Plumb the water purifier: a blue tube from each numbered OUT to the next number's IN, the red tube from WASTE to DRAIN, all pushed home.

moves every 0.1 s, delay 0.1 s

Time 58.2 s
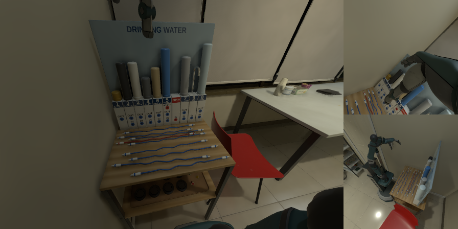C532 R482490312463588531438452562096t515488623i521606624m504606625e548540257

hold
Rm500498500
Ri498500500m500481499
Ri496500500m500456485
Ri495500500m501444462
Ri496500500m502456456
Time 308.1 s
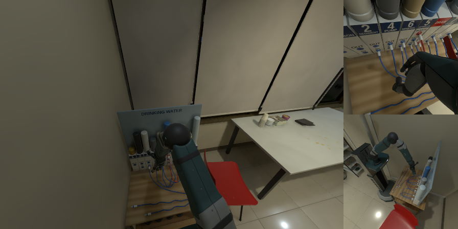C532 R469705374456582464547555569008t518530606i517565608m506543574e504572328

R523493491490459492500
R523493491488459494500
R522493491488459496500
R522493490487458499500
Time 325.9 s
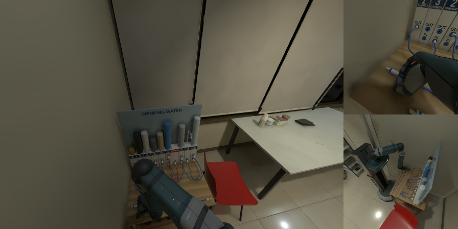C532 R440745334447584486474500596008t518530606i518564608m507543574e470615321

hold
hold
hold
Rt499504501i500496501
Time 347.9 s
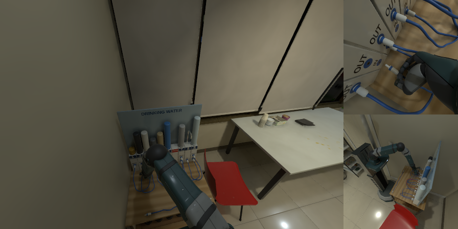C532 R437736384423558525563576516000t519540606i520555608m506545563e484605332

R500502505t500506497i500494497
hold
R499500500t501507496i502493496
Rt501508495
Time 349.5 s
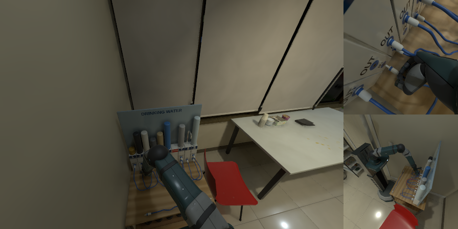C532 R437736388424562518565573523000t518540607i519555608m506544568e485607334

R498498502500498499500t501509495m500500499
Ri502491495
Rt500510494
R498499501t501510494i501490494m500501499
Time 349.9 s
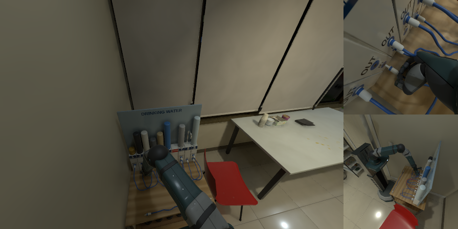C532 R437736388424563517565572524000t518540607i520555608m506544567e485607334

Rm500501499
R498499501499498499500t501511493i502489493m500501498
R498499501498499498500t501512493
R498498501498499498500i502488493
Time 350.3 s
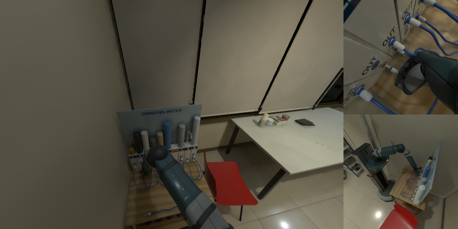C532 R436736388424563517565572524000t518540607i519555608m506545566e485607334

R498498501498499498500t502513492i503488492m500500499
R498498502498499498500i503487492
Rt501514491m500500499
R498499503499499499500i503486491m500500499
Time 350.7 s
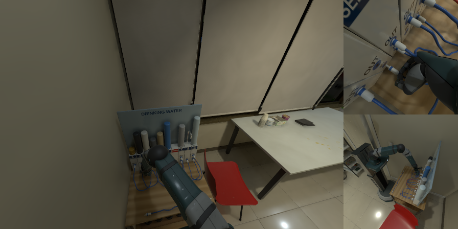C532 R436736388426565515567571521000t518540607i519555608m507545564e485608334

R498498505
R497498507m500500499
R497498508
R497497508
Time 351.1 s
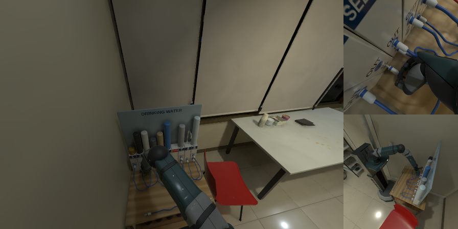C532 R436736390426565516567571520000t518540607i519555608m507545563e485608334

R496497509
R495497510
R494496510
R494496509
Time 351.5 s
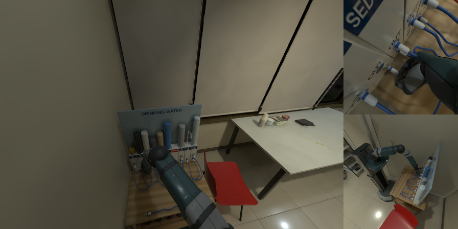C532 R436736392426565516567572520000t518540607i519555608m507545563e485609335

hold
hold
R493496508502500502500
R493496509504503505500
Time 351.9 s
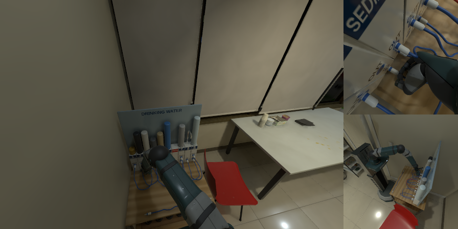C532 R436736392425564518567572520000t518540607i519555608m507545563e485609335

R491496511503502504500
R490496514
R489495517
R488495517
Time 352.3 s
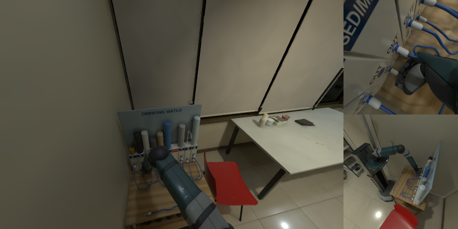C532 R436736394424560524564574519000t518540607i519555608m507545563e486610336

R487494517501498500500
R488495515
R492497508
R495498501
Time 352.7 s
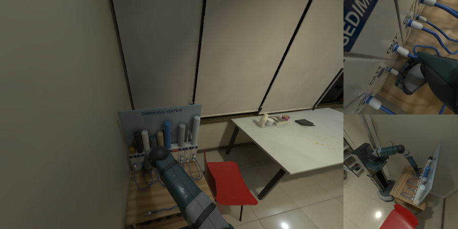C532 R436736395423560524564575518000t518540607i519555608m507545563e486610337

R496499500500496499500t502515490
R495499500
Ri503486490
R494499500
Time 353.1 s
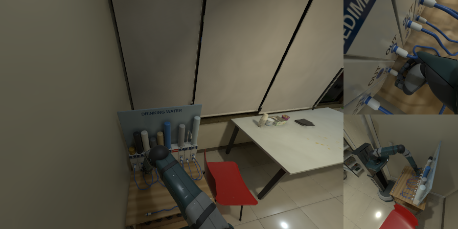C532 R437736393423559524564575520000t518540607i519554609m507545563e486609335

R501501501500500500500
hold
R499500501t502517489
Rt502518489i503486490
hold
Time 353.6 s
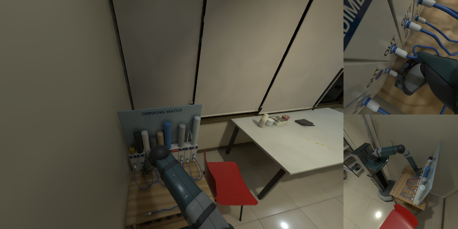C532 R438736394423559525564575519000t518539608i519553609m507545563e487609336

R496499500499498499500t502514491i502490492m500500501
R492498499499497499500t501503497i501501496m500500504
Rt500494499i499509498m500500508
R493498500t500491500i499511499m500501508
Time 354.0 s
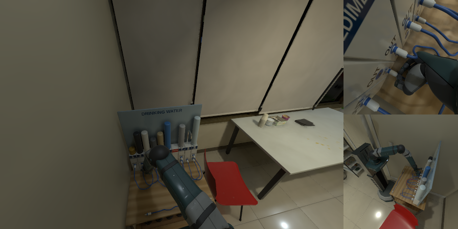C532 R437736393423560524564574519000t518538608i519553609m507545564e486609335

R493498499t500490500i498512501m500500506
Rt500495499i498510501m500500502
Rt500499499i498508500m500500501
R495500499m500499501
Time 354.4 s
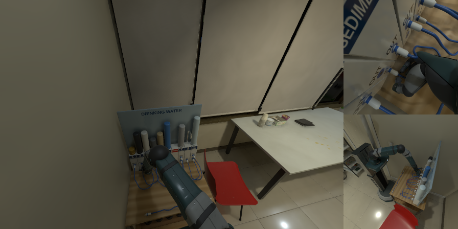C532 R436735393423559524564575520009t518529607i518562607m507545572e486609335

hold
hold
R497497498i499503501m500499501
R499493496
R500486493
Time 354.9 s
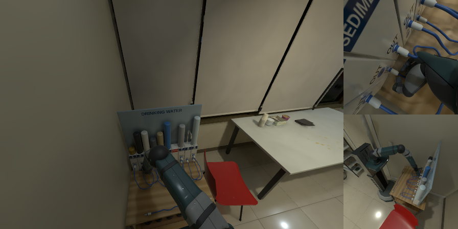C532 R436735393423559524564575520009t518530607i518565607m507544573e486608335

R502478490i499502501
R496469488499496499500
R484465486500494498500
R485461481501492498500i500498500
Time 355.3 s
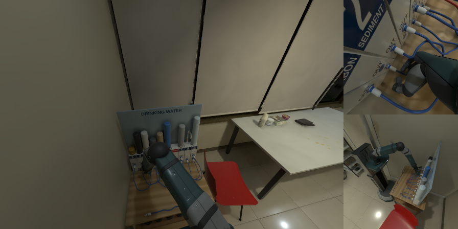C532 R435727389422559523563575521010t518530607i517567608m507543574e486600332

R495458475502490498500i500497499
R511472464508484498500
R523494455514476498500
R528507451517472496500i500499500
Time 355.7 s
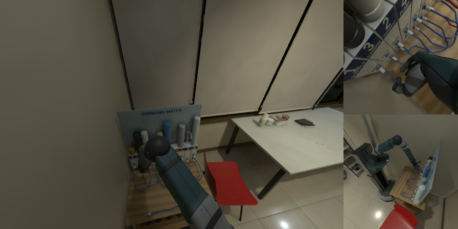C532 R434712378421560513560572535009t518530607i517565608m507543574e487585325

R529510450519471495500i500499500
R530514450520472495500
R529519451520473494500
R527525454520474493500
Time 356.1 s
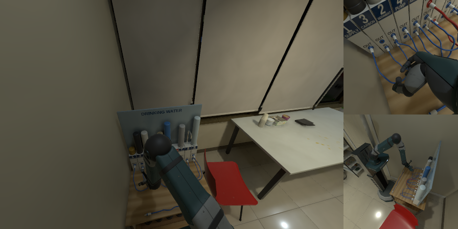C532 R446715359422563498544556570008t518530607i518564608m507543574e487583324

R525529456520475493500
R523528459520477493500
R521526463519479494500
R518522469516483495500
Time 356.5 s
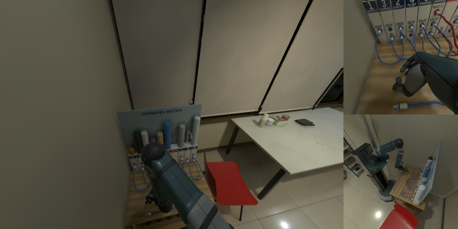C532 R459728337433574490512524596008t518530607i518564608m507543574e481598327

R515518475513486496500
R511514481510490497500
R507510486507493498500
R503505493504496499500
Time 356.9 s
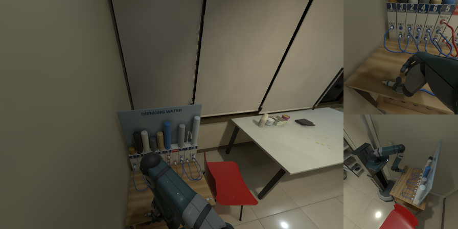C532 R466736326440580493492503600008t518530607i518564608m507543574e477615328

R501502497
hold
hold
R496507500500499500500
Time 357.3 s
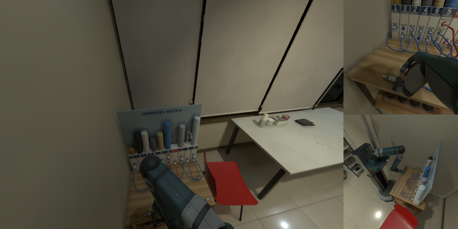C532 R467738324441581493488500599008t518530607i518564608m507543574e477619328

R494514499500498500500
R495516499
R497514499
R499510500
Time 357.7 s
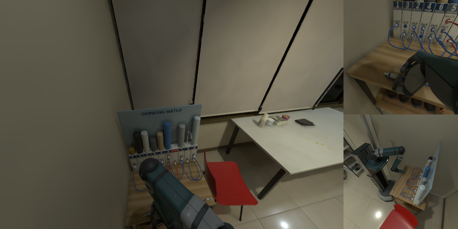C532 R466743324442581492487500599008t518530607i518564608m507543574e475623327

R500507500500500499500
hold
Rm499501501
Rt499500500
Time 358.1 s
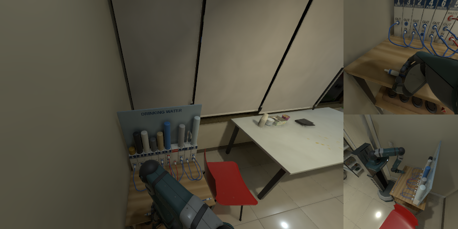C532 R465745324442581492486500599008t518530606i518564607m507543574e475625327

hold
hold
hold
Rt499505500i500496501
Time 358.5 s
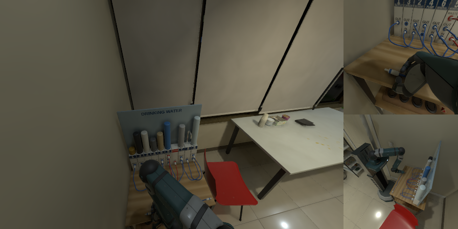C532 R465745324442581492486500599008t518530606i518564607m506544574e475625327

hold
Ri500496500
Ri501495500
Ri501495500
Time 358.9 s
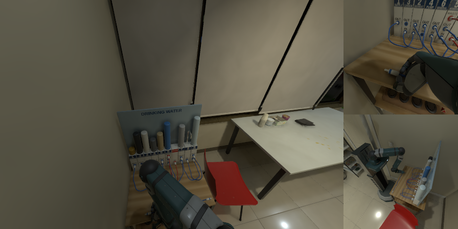C532 R465745324442581492486500599004t518534606i518561608m506544574e475625327

hold
Rt499496500i500495500
Ri500495500
R500502499500500500500
